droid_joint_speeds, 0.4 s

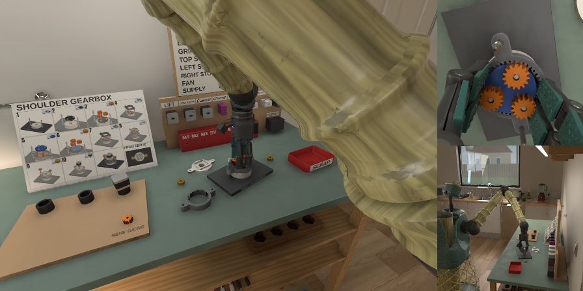R joints 135 20 -87 126 -118 52 -130, 158 -731 892, 0 0 -100, -9 -100 0, 55. Torso joints 526. Camera 365 -162 1263, -20 -86 -47, -97 24 -3

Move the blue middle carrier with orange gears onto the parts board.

[0.02, -0.12, -0.15, -0.03, -0.15, 0.17, 0.09, 0.61, 0.000]
